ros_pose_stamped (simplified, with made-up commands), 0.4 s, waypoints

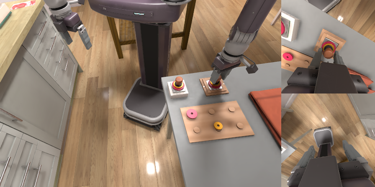R 319 -141 232, 0 0 -100, 0 -100 0, 94. L 167 441 67, 1 -2 -100, -72 69 -2, 41. Base. Camera 679 350 605, -48 -30 -82, -41 91 -10
right_pose: {position: {x: 0.3191, y: -0.1414, z: 0.2321}, orientation: {x: 1.000, y: 0.000, z: -0.001, w: 0.001}}
right_gripper: {position: 0.0940}
left_pose: {position: {x: 0.1674, y: 0.4405, z: 0.0666}, orientation: {x: -0.394, y: 0.919, z: -0.012, w: 0.001}}
left_gripper: {position: 0.0408}
base: {forward: 0.0000, left: 0.0000, turn_left: 0.000}

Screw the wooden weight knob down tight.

right_pose: {position: {x: 0.3192, y: -0.1415, z: 0.2320}, orientation: {x: 1.000, y: 0.000, z: -0.001, w: 0.000}}
left_pose: {position: {x: 0.1671, y: 0.4407, z: 0.0668}, orientation: {x: -0.440, y: 0.898, z: -0.012, w: 0.002}}
